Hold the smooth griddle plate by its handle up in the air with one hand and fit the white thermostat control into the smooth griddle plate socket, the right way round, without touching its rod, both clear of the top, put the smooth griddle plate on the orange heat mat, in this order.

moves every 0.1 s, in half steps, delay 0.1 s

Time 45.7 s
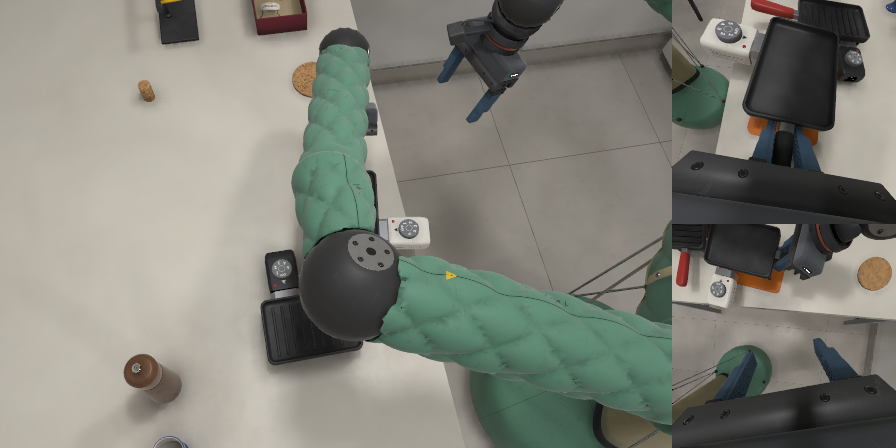C567 R558709396473595486453499588079e643705495 L512743378504577437400503498022e511651294

L502498496494500500500
hold
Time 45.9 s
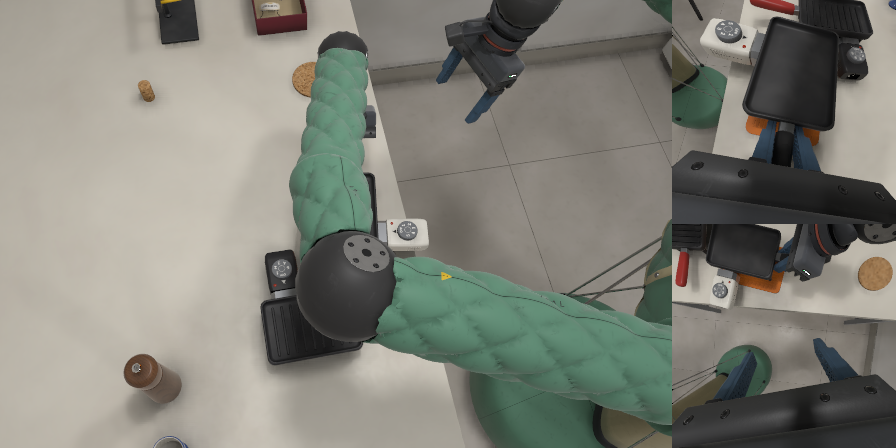C567 R558709396473595486453499588079e643705495 L512744377504577436400503498022e510652295

hold
R502496498 L500494498
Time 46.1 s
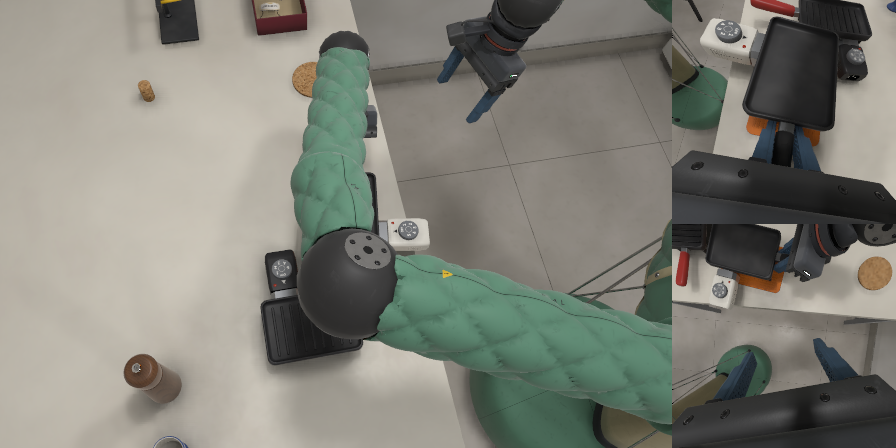C567 R558709396473595486453499588079e643705495 L512744378504577436400503498022e510652295

L500494498
hold
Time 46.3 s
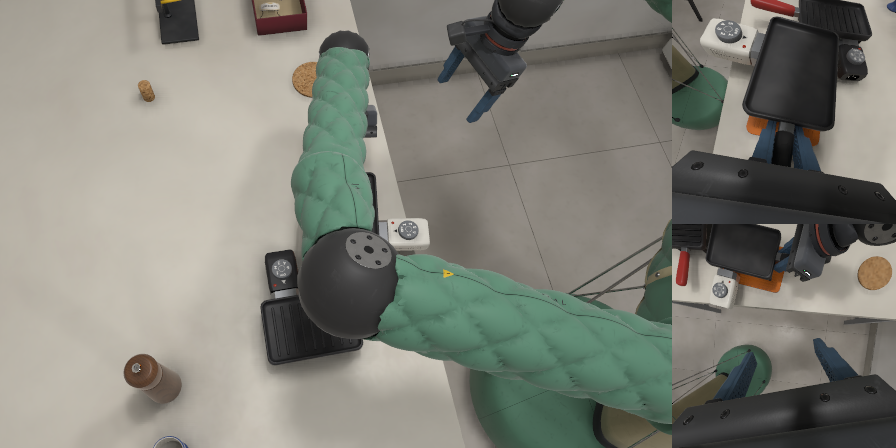C567 R558709397473595486453499588079e643705495 L512744378504577436400503498022e510652295

hold
R500498494 L500494496
L500494494
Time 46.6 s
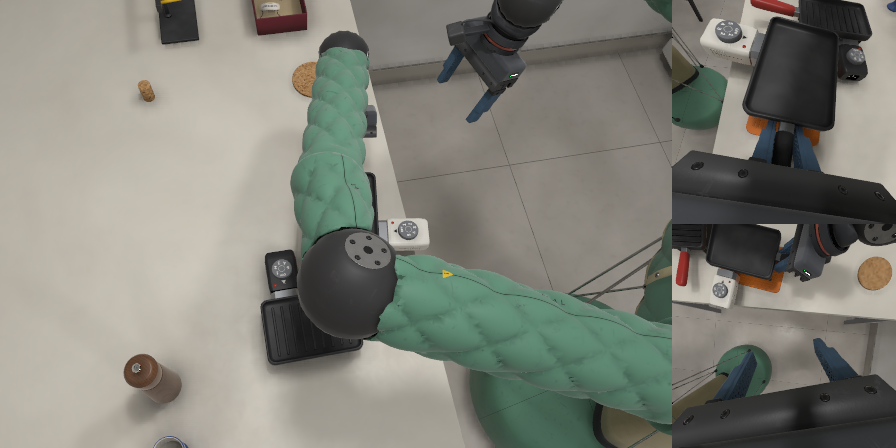C567 R558709396473595486453499588079e643705495 L512744378504577436400503498022e510652295

R500496494
hold
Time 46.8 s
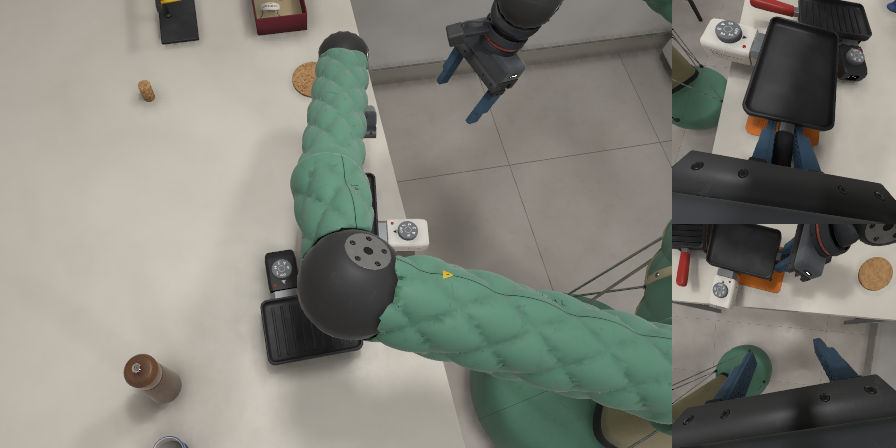C567 R558709396473595486453499588079e643705495 L512744377504577436400503498022e510652295

hold
hold
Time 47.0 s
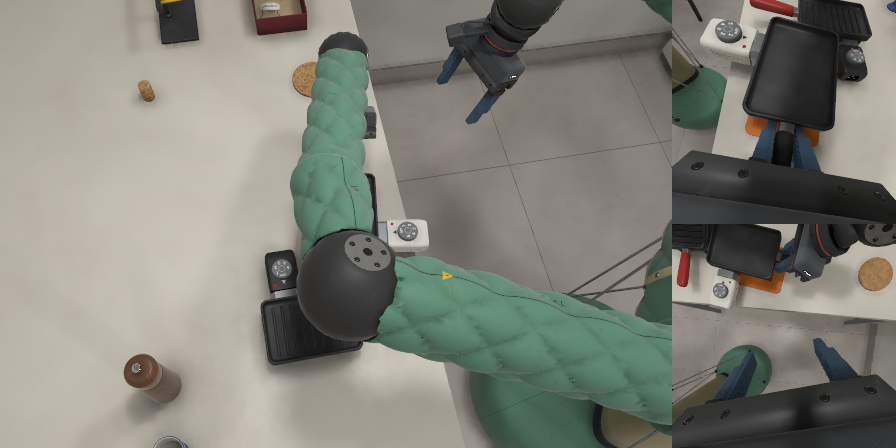C567 R558709396473595486453499588079e643705495 L512744377504577436400503498022e510652295

L500502498498500500500
L500510498
L500516498498502500500
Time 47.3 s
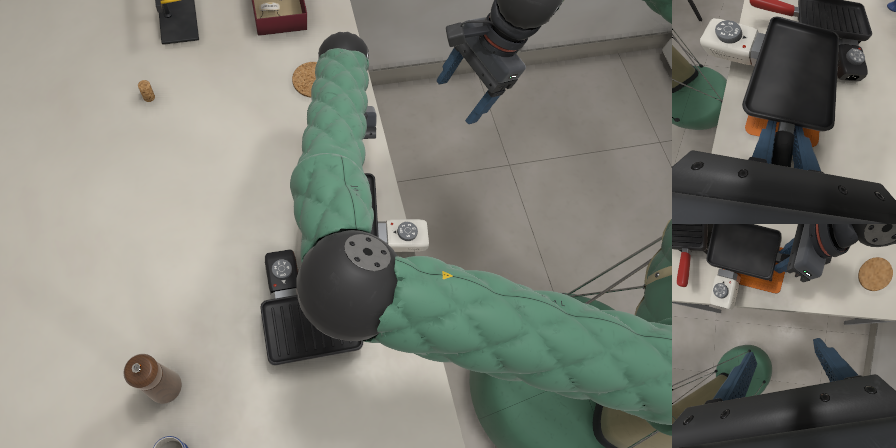C567 R558709396473595486453499588079e643705495 L512746377503577437400503498022e510653295

L498518500e500520516
L500514500498500500500e500518516
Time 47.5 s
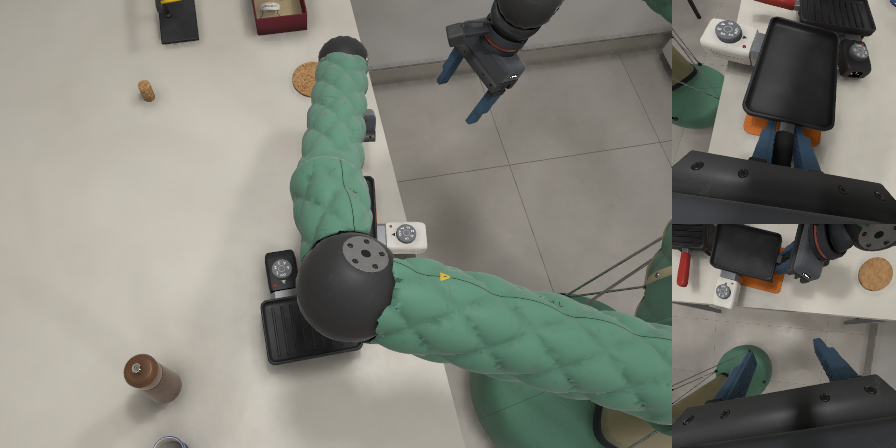C567 R558709396473595486453499588079e643705495 L512748377503578437400502499022e510654295

L500508498e500516514
L500502498e500516512
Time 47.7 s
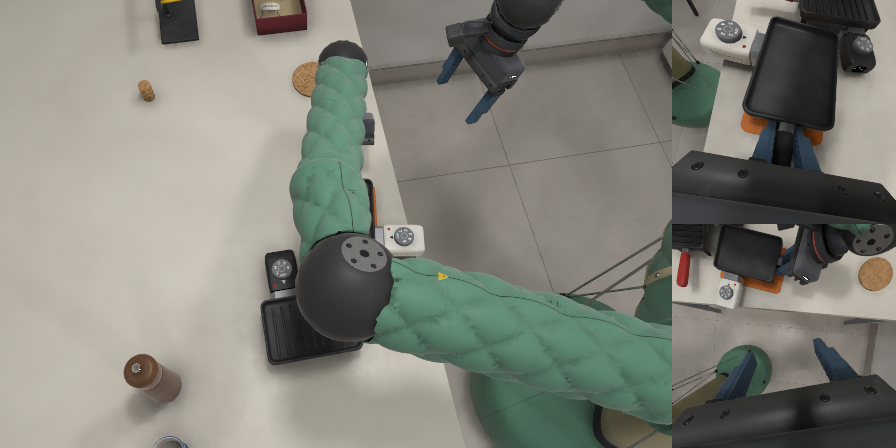C567 R557709396473595486453499588079e642705495 L511750377503578438400502498022e510655295

L502500498e500516512
L502498498e502508514
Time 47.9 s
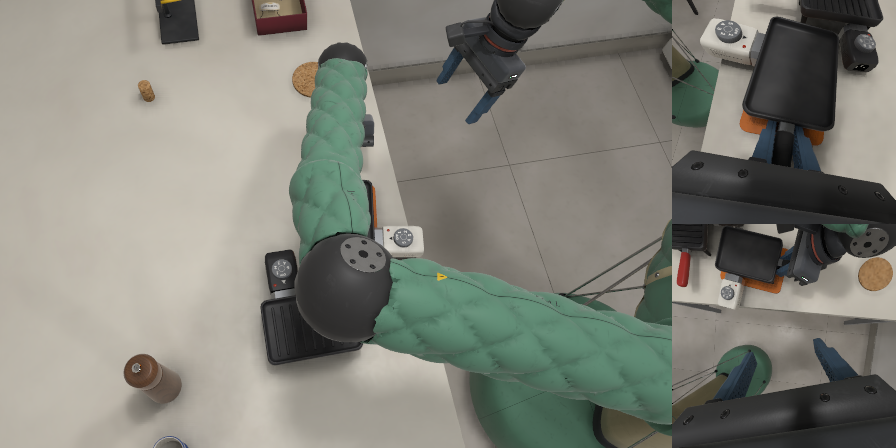C567 R558709396473595486453499588079e642705495 L511751377503578437400502498022e510656295

L502502498500500500528e502506514
Le500512512
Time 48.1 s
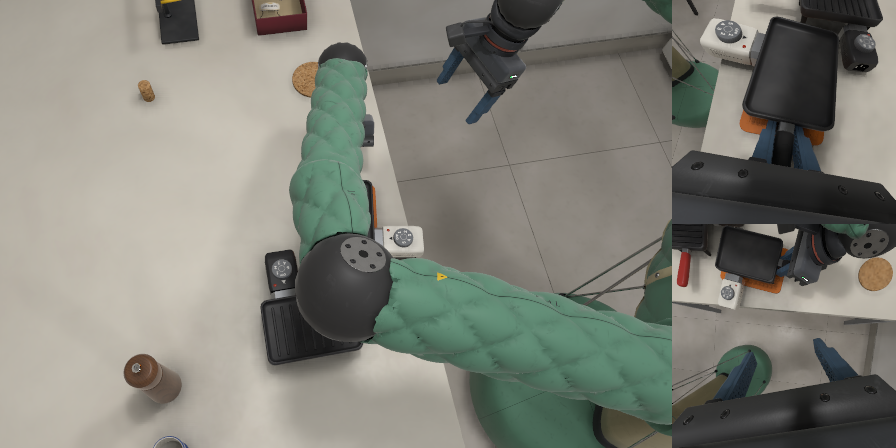C567 R558709396473595486453499588079e642705495 L511751377503578437400502498022e510655296

hold
hold
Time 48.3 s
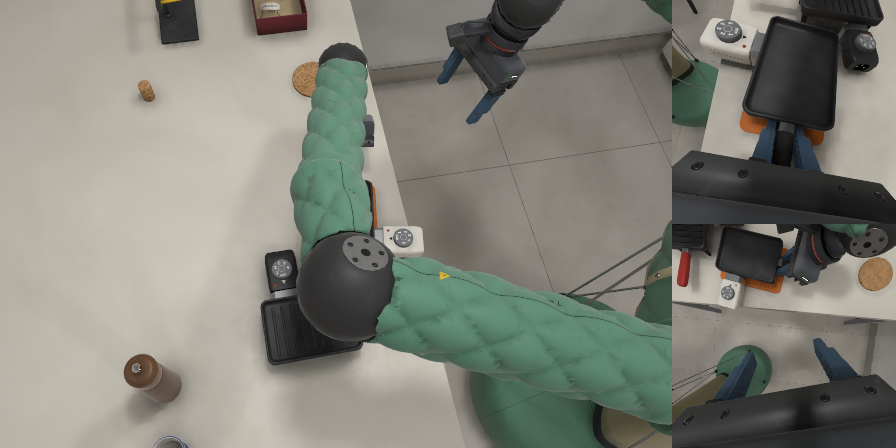C567 R558708396473595486453499588079e643705495 L511751377502578438400502498022e510655296

hold
hold
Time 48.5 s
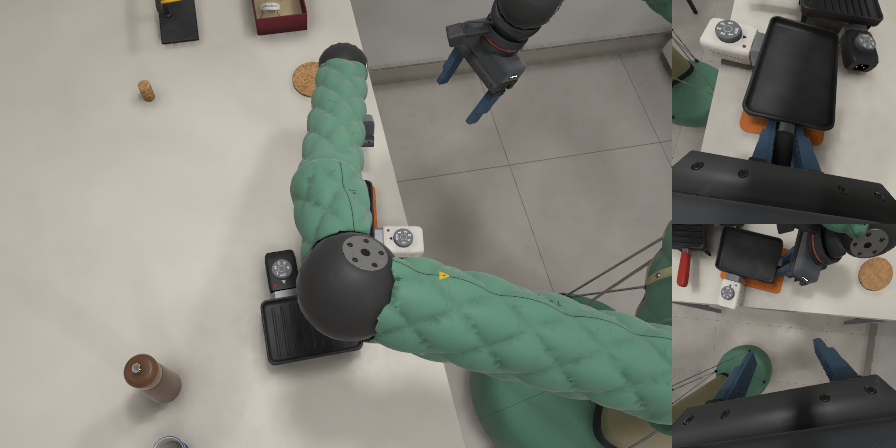C567 R558709396473595486453499588079e643705495 L511751377503578438400502498033e510655296

hold
hold
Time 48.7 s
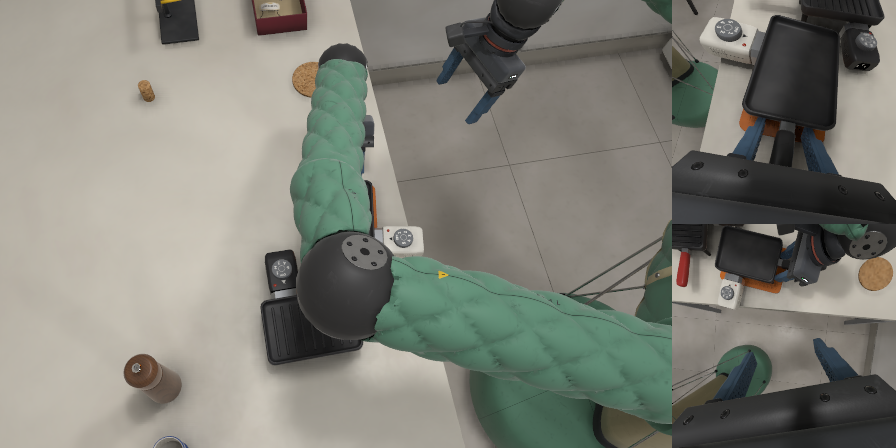C567 R558709396473595486453499588079e643705495 L511752377503578437400502498050e510656296

hold
hold
hold
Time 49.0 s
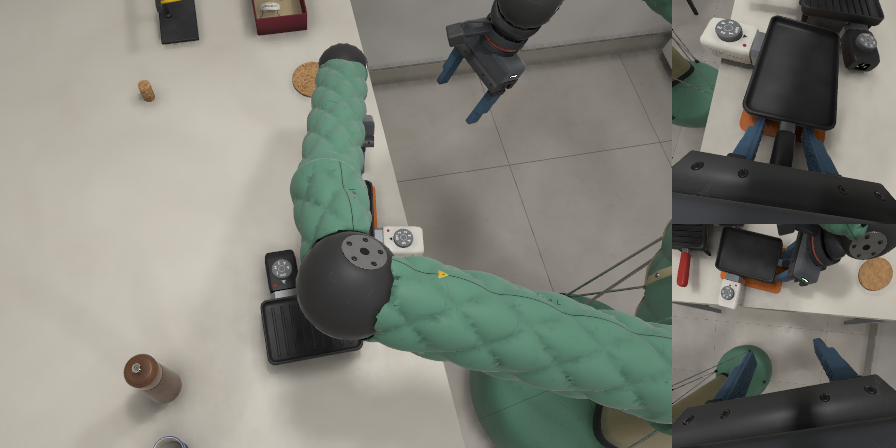C567 R558709396473595486453499588079e643705495 L511752377503578437400502498050e510655296

hold
hold
hold
L500498498
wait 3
L502486506
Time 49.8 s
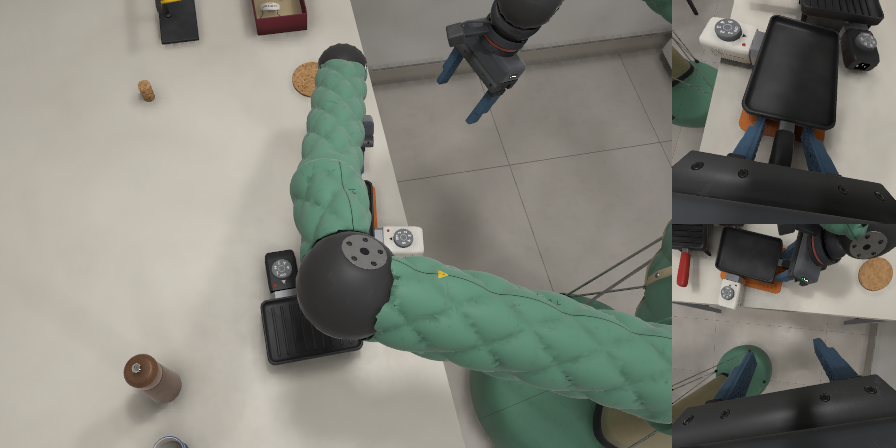C567 R558709396473595486453499588079e642705495 L511752377503578437400502498050e510656296

L500470514
L499452524502500500500
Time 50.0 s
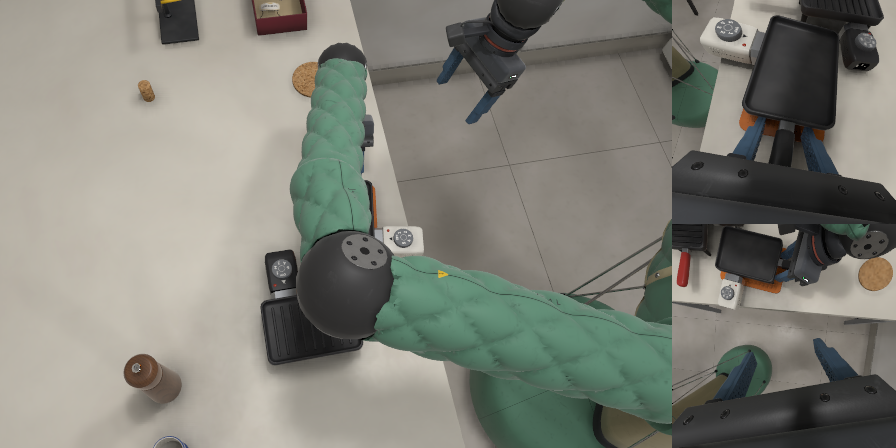C567 R558709396473595486453499588079e643705495 L511750379503578437400502498050e510655297

L499436530506500500500e509482522
L501424528512500500500e508470504
